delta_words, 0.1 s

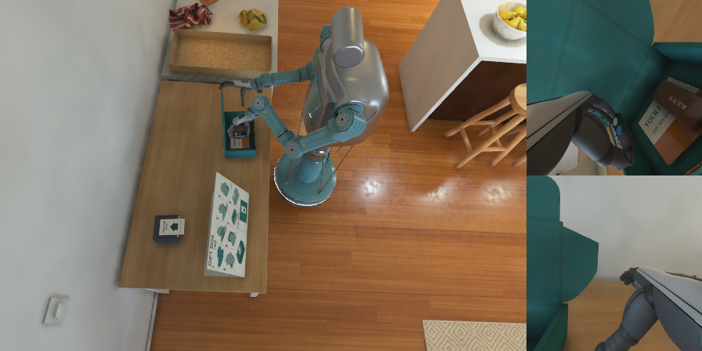R -95 1451 1123, -55 68 -49, -83 -37 42, 96, tips 15 -32 111, 21 125 112, 4 125 113. L -37 1423 867, 1 91 -40, 100 1 7, 64, tips 15 -6 124, 21 -86 125, 5 -86 126. Base. Camera 1544, 6 91 41, 100 -6 0

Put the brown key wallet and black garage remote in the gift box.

R left 12 down 7 near 6 tipnear 2 cw 4 tipright 1 close 1t500500500i500500501m500499500 L right 1 away 1 close 15t501474497i500516499m499512498 B500500500
